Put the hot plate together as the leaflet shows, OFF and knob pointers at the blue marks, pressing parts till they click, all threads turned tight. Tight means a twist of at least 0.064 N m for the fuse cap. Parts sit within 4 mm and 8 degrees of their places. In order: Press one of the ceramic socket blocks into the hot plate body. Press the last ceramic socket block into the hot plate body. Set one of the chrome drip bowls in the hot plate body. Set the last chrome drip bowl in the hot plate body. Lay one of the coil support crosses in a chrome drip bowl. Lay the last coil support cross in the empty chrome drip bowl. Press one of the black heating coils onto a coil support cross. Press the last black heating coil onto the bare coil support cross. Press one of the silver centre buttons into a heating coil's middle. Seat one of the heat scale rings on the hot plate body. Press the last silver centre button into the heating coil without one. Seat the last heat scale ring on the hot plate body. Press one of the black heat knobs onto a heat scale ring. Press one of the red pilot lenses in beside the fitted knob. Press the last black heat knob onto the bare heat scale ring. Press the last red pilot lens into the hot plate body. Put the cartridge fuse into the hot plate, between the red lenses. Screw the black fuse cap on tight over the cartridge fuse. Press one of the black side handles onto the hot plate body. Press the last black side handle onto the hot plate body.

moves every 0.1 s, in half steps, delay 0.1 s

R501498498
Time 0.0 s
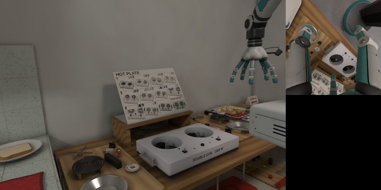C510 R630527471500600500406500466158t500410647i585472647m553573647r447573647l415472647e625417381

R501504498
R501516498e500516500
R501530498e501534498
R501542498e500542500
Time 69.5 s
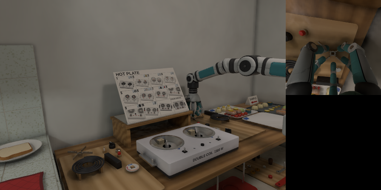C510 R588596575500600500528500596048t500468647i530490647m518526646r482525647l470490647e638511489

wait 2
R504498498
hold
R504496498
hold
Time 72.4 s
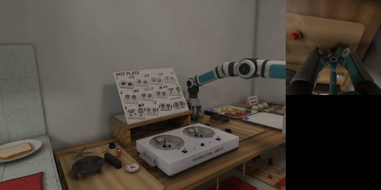C510 R588604575500600500529500596023t500485648i513495647m511515648r485521647l484495648e638515489

Rt500507499i494503499
hold
Rt500507499i492502501
Rt500504498i492502499m497496498r504495498l505502498
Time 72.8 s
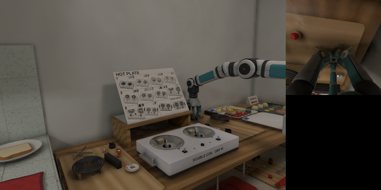C510 R588604575500600500529500596021t500490648i510497648m511516647r484522647l484495647e638515489

Rt500508495i489503492m493491495r507490495l511503495
Rt500512491i484504486m490487491r511485491l516505491
Ri484504486m490487491
Ri484504489l515505491
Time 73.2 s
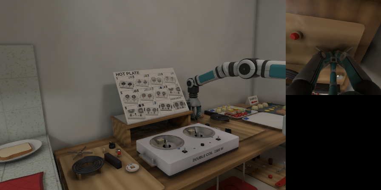C510 R588604575500600500529500596017t500492646i509499647m510514646r485520647l486495646e638515489

Rt500510494m491488492
hold
hold
R504474498
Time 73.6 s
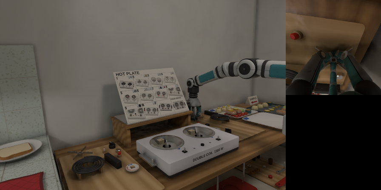C510 R588604575500600500529500596017t500492646i509499647m510513646r485520647l486495646e638515489

R504452493
R513456478
R521476461
R525482454
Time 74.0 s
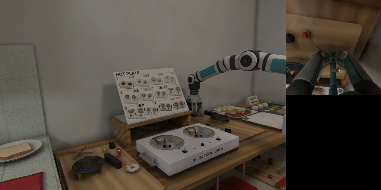C510 R590596570500600500529500596017t500492646i509499647m510513646r485520647l486495646e639500487

R527482451500502500500
R532482438
R538482423498502499500
R543482414498504499500
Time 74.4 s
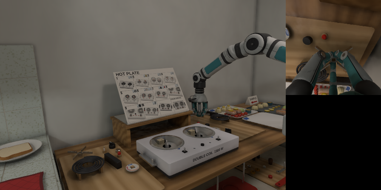C510 R598592554500600500530499595017t500492646i509499647m510513646r485520647l486495646e643481479

R547482404500504500500
R546482395500504500500
R535480388497506501500r511487492
R517480387
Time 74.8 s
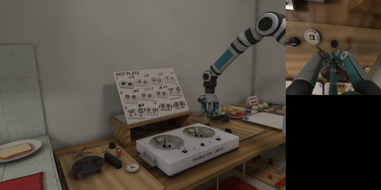C510 R606588531500600501534499594017t500492646i509499647m510513646r485520647l486495646e649462466

R498480388498504499500
R476482391498506499500m490489492
R456482398498506499500
R439480406498506499500
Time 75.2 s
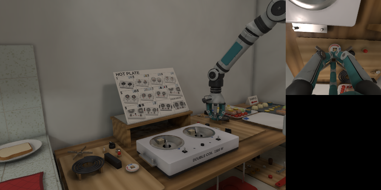C510 R601585510500600501537499593017t500492646i509499647m510513646r485520647l486495646e649453452

R427482415
R418484422498504499500
R415484427
R419486429499504502500
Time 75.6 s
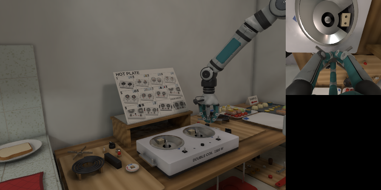C510 R580581490501600501540499592017t500492646i509499647m510513646r485520647l486495646e643452444

R425490435
R438496447499502502500
R458506461
R476512477
